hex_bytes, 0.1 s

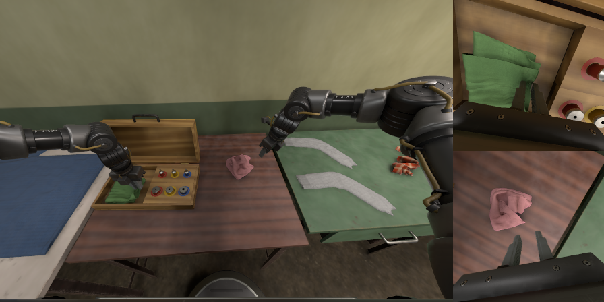R 175 501 492, -18 96 20, 73 0 68, 29. L -399 592 369, 0 100 0, 100 0 1, 13. Base. Head 0 45. Camera 632, 0 71 71, 100 0 0

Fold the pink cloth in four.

8207DF8757D378F8CCBC980181A794800800800E19800800800800800
